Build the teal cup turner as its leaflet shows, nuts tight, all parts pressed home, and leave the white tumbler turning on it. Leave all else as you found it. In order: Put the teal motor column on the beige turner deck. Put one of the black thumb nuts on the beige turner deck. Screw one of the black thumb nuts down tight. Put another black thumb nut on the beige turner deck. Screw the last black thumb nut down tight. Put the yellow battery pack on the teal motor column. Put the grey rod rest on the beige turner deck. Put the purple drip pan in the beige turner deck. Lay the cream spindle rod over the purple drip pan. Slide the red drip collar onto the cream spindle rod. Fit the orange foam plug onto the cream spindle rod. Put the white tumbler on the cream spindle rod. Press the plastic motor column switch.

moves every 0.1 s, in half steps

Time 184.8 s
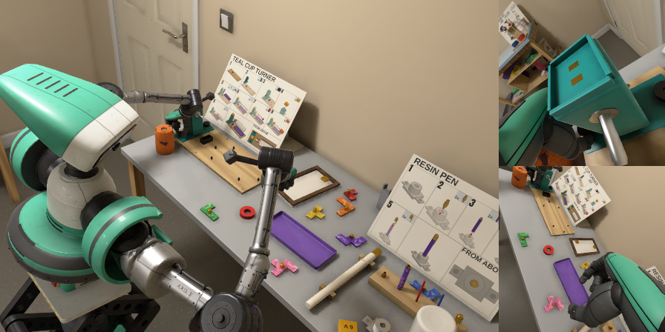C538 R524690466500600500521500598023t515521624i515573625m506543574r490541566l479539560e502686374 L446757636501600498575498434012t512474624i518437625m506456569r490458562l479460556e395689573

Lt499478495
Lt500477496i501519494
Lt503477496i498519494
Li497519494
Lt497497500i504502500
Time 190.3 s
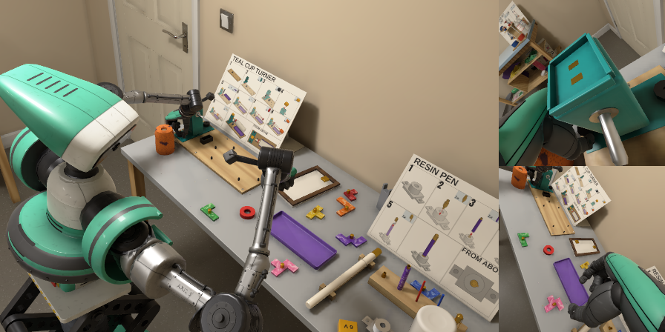C538 R524690466500600500521500598023t515521624i515573625m506543574r490541566l479539560e502686374 L446757636501600498575498434012t516474624i515437625m506456569r490458562l479460556e395689573

Li504518494
Lt498480495
Lt498479494i504519493
Lt499478495
Lt500477495i501519493
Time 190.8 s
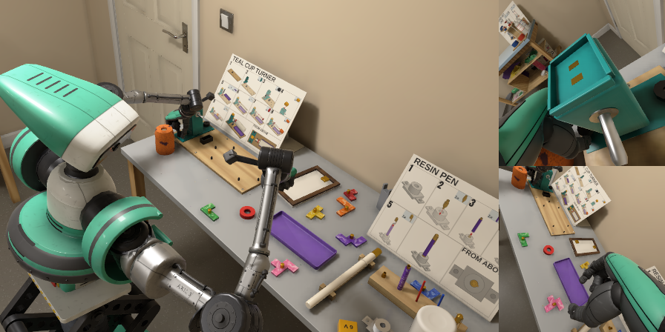C538 R524690466500600500521500598023t515521624i515573625m506543574r490541566l479539560e502686374 L446757636501600498575498434011t510473624i522438625m506456569r490458562l479460556e395689573

Lt502477496i499519494
Li498519494
Lt496496500i504503500
Lt496500500i504499500
Lt496501500i503497500
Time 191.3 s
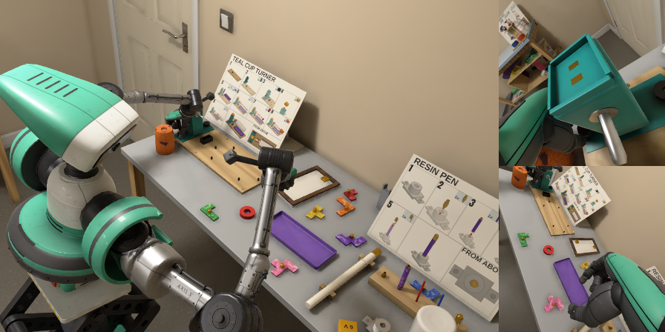C538 R524690466500600500521500598023t515521624i515573625m506543574r490541566l479539560e502686374 L446757636501600498575498434005t501469625i531442626m506456569r490458562l479460556e395689573

Lt500503500i500495500
Lt507507500i493493500
Lt514508500i486492500
Lt516506500i485495500
Lt511500499i490501499
